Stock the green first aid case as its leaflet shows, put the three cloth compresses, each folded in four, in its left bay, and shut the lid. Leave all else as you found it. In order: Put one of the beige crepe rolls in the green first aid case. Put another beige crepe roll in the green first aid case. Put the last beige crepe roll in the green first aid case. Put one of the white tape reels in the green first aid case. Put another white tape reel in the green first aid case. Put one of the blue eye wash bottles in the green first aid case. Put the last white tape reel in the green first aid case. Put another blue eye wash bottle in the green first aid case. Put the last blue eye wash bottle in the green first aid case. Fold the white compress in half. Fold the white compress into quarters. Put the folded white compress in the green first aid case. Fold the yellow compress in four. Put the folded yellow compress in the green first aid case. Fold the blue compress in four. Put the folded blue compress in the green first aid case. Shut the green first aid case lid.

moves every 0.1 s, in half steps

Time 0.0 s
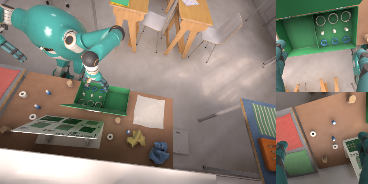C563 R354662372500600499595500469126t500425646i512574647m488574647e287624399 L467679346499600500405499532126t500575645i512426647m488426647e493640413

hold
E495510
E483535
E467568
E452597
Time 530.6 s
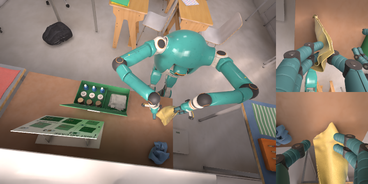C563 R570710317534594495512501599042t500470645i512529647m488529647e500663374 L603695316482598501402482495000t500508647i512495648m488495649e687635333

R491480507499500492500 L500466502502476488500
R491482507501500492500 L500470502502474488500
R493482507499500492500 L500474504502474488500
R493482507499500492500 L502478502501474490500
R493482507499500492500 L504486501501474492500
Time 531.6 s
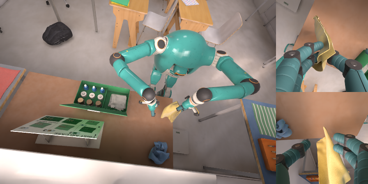C563 R567703319543590495511500599042t500470645i512529647m488529647e496661380 L604687317494600499407494464000t500508647i512495648m488495649e680627335

R498492502499500494500 L502500500500488500500
R495484505499500490500 L506498499500476498500
R493480507499500490500e490488517 L506498501500472496500
R493480507499500492500 L504498501500472496500
R495480507499500490500 L504498501500472496500
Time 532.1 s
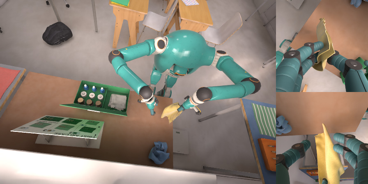C563 R566699320549587494512500599042t500470645i512529647m488529647e493659384 L605686317497600498415496447000t500508647i512495648m488495649e680625336

R495480505499500490500 L506498501500472496500
R495482505499500490500 L506498501500472496500e495484507
R495480505499500490500 L504498500500472496500
R495480505499500490500 L504498500500472496500
R497482504499500490500 L506500501500472496500
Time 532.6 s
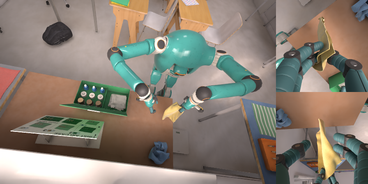C563 R565694322557582493512500599042t500470645i512529647m488529647e491657388 L607686317501600497433499426000t500508647i512495648m488495649e678622337

R499480504499500490500 L506498501498472496500
R499480504499500490500 L504498501500472496500
R498480502499500490500 L504498501500472498500
R500480502499498490500 L504498500500472498500
R504480500499500488500 L506498499500472496500
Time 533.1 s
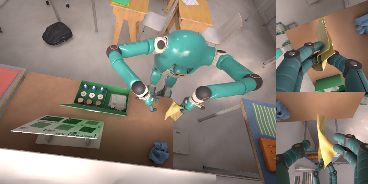C563 R565688323564576492511500599042t500470645i512529647m488529647e490657391 L608685317505600497455499411000t500508647i512495648m488495649e678621338

R506482499499500488500 L506500501500472496500
R506482499499500490500 L506498501498472496500
R508482499499500490500 L506498499498472496500
R508484501499500490500 L504498500500474496500
R508488499499500492500 L504498500500476496500
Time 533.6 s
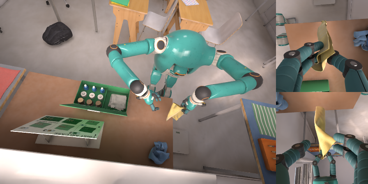C563 R567683322571569492511500599042t500470645i512529647m488529647e489657392 L610685318509600498480500402000t500508647i512495648m488495649e676619339

R508490499499500494500 L502498500500482498500
R506494499500500496500 L502500502500490500500
L502500502500496500500
L500500500
R500500500
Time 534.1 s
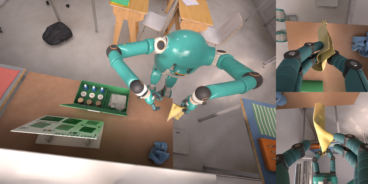C563 R568681322574567491511500599042t500470645i512529647m488529647e489658392 L610685318510599498489499401000t500508647i512495648m488495649e676618339

hold
hold
hold
hold
hold
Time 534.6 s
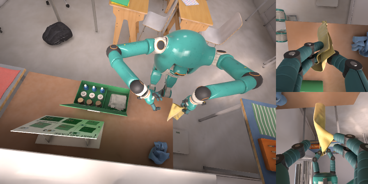C563 R568681322574567491511500599042t500470645i512529647m488529647e489658392 L610685318510599498489500401000t500508647i512495648m488495649e676618339

hold
hold
hold
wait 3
R502500500 L500500500500496500500
R506502499500502498500 L500500500500492500500
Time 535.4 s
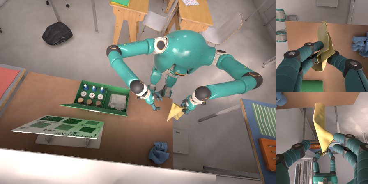C563 R568681322574567491511500599042t500470645i512529647m488529647e489658392 L610685318510599499490500401000t500508647i512495648m488495649e676618339

R510504497500504498500 L500500498500488500500
R514504496500506498500 L500500498500484500500
R518506496500508496500 L500502498500480500500
R518506496500510496500e499496506 L500502496500478500500e495494505
R518506496498510496500e499494504 L500500496500478500500
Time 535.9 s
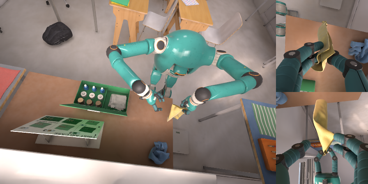C563 R572683321575565487518500598042t500470645i512529647m488529647e489658392 L610685317510599500506500400000t500508647i512495648m488495649e675618340

R518504496498508496500 L500500498500478500500
R518506496500508496500 L500502498500478500500
R518506496500510496500 L500500498500478500500
R518508496500510498500 L500500498500478500500
R517506494498510498500 L500502498500478500500
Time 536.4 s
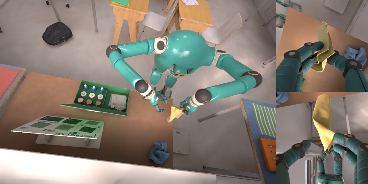C563 R577684320575563480526500597042t500470645i512529647m488529647e489658392 L610685317510599502527500404000t500508647i512495648m488495649e674617340

R517506494498510496500 L501502496500478500500
R518508496500508496500 L501502496500478500500
R518508496500508496500 L500500498500478500500
R517506494498510498500 L500500498500478500500
R520506496498510498500 L500502498500478500500
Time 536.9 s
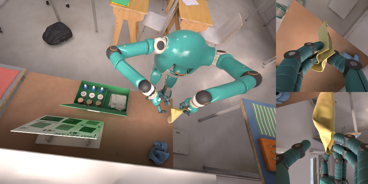C563 R582686318575560472534501594042t500470645i512529647m488529647e489659392 L610686316509599504547500411000t500508647i512495648m488495649e674617340

R520504496500508496500 L500502496500478500500
R518506496500508496500 L500502496500480500500
R514506496500508496500 L500500498500482500500
R510504499 L500500500500486500500
R508502499500502500500 L500500500500492500500
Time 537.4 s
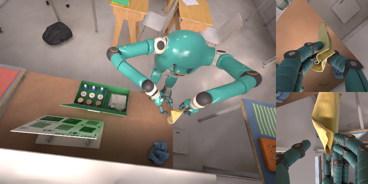C563 R586687317575557467540500591042t500470645i512529647m488529647e490660390 L610686315508599506561500421000t500508647i512495648m488495649e673617340

R504500498500502500500
hold
hold
hold
hold
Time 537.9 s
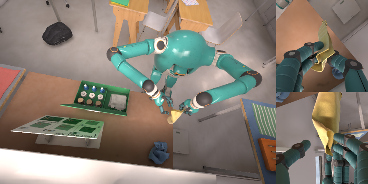C563 R587687317575557466541500591042t500470645i512529647m488529647e490660390 L610686315508599506562500422000t500508647i512495648m488495649e673617340

hold
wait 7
R502502502
R506504501
R512508502
R517510504e505496491
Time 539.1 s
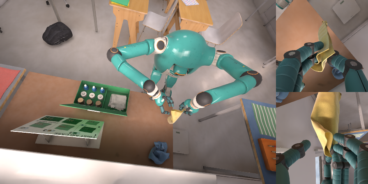C563 R588689318575557466541500591042t500470645i512529647m488529647e490660389 L610686315508599506562500422000t500508647i512495648m488495649e673617340

R519512504
R520512501
R520514500
R520514498
R520514496
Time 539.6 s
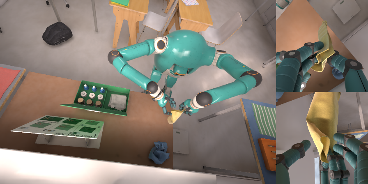C563 R594692318575557466541500591042t500470645i512529647m488529647e492662386 L610686315508599506562500422000t500508647i512495648m488495649e673617340

R519514492
R519516490
R517516490
R515514492
R515512492
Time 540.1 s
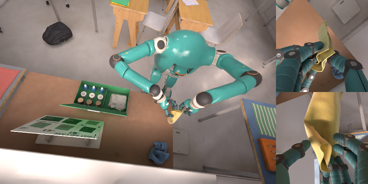C563 R599696315575557466541500591042t500470645i512529647m488529647e495665381 L610686315508599506562500422000t500508647i512495648m488495649e673617340

R511508493
R505504495
R502502498
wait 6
R502500498t500502500i500498500m500498500
R503502494i500497499
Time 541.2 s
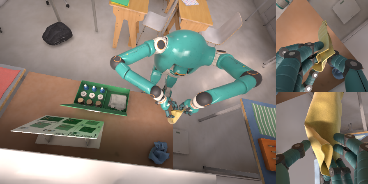C563 R600697314575557466541500591042t500470645i512529647m488529647e496666379 L610686315508599506562500422000t500508647i512495648m488495649e673617340

R505502493t500506499i500495499m500495499
R503502494t500501500i500499500m500499500
Rt500504499i500497499m500497499
Rt500499500i500501500m500501500
Rt500503500i500498500m500498500
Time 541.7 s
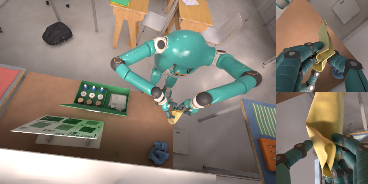C563 R601697313575557466541500591034t500474645i512525646m488525646e497667378 L610686315508599506562500422000t500508647i512495648m488495649e673617340

Rt500502501i500498501m500498501
Rt500504501i500496501m500496501
Rt500504500i500496500m500495500
Rt500505500i500495500m500494500
Rt500505500i500495500m500494500
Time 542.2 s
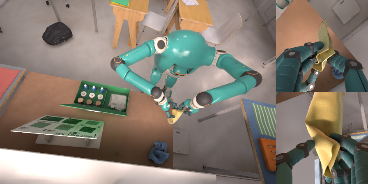C563 R601697313575557466541500591025t500479645i512521647m488521647e497667378 L610686315508599506562500422000t500508647i512495648m488495649e673617340

Rt500505500i500495500m500494500
Rt500505500i500495500m500494500
Rt500505500i500495500m500494500
Rt500505500i500495500m500494500
Rt500505500i500495500m500494500
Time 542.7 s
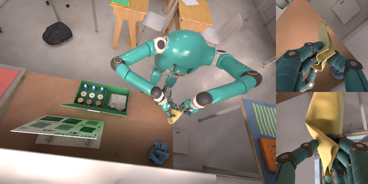C563 R601697313575557466541500591010t500486646i512514647m488512647e497667378 L610686315508599506562500422000t500508647i512495648m488495649e673617340

Rt500505500i500495500m500494500
Rt500505500i500495500m500494500
Rt500505500i500495500m500494500
Rt500505500i500494500m500494500
Rt500506500i500494500m500494499
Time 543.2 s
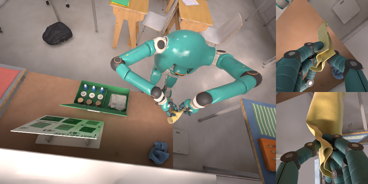C563 R601697313575557466541500591000t500492646i512508647m488506648e497667378 L610686315508599506562500422000t500508647i512495648m488495649e673617340

Rt500507499i500493499
Rt500504498i500496498
Rt500508496i500493497m500491496
Rt500511495i500491496m500489495
hold
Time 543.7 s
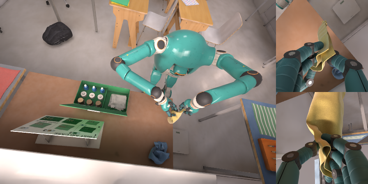C563 R601697313575557466541500591000t500492647i512506648m488505648e497667378 L610686315508599506562500422000t500508647i512495648m488495649e673617340

hold
hold
hold
hold
R500498500500500502500 L500500498500502502500
R500496498500498504500 L502500498498504502500
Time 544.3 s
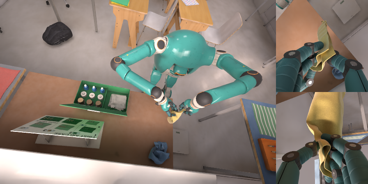C563 R601697313574558466541500591000t500493647i512506648m488505648e497667378 L610686315508600506562500421000t500508647i512495648m488495649e674617340

R502496498503496508500 L506500497498510502500
R501494496505494511500 L505500495499516504500
R501492496506492513500 L507500493499518504500
R501490496506492515500 L507500493499518504500
R501490496506492515500 L507500493497520506500
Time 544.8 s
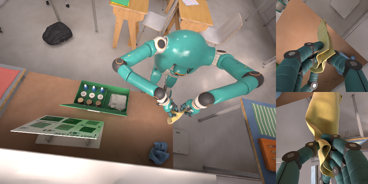C563 R601696312569567473536501593000t500493647i512506648m488505648e501664373 L612686314505600504551501414000t500508647i512495648m488495649e677618340

R501490494506492515500 L507500493497520506500
R503490496506492515500 L507500493497520506500
R501490496506492515500 L507502493499520506500
R501492494506492515500 L507502493499520504500
R503492494506492515500 L509500493499520504500
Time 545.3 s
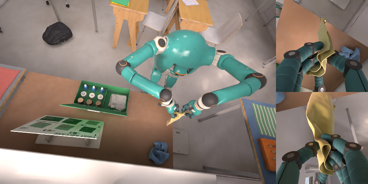C563 R601693311560578482528500596000t500493647i512506648m488505648e506660366 L614686312500600501533501406000t500508647i512495648m488495649e682619339

R503490496504492516500 L507500493499520506500
R503488494504492516500e525474477 L507500493499518506500
R501486494504492518500 L509500491499518506500e516502500
R501486496504492518500 L509502491499520506500
R503486496502492516500 L509500491499520506500
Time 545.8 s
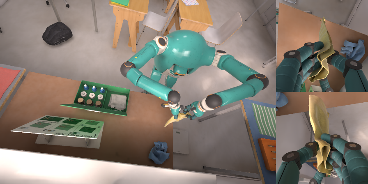C563 R601690310549587489521501598000t500493647i512506648m488505648e514654360 L616686309494600500515501401000t500508647i512495648m488495649e687620339

R503488494502492516500 L509502493499520504500
R501488494504492516500 L507502493499520504500
R503488496504492516500 L507500491499520506500
R503488496502494516500 L507500491501518506500
R503490496502494514500 L507502493500516504500
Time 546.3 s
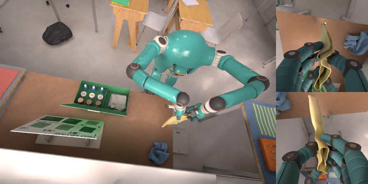C563 R602687308536593494514501599000t500493647i512506648m488505648e522649355 L618687307489599501496500400000t500508647i512495648m488495649e692623338

R501494496503496510500 L505502495498512502500
R500496498503498506500 L504500498498508502500
R500498498500498504500
hold
hold
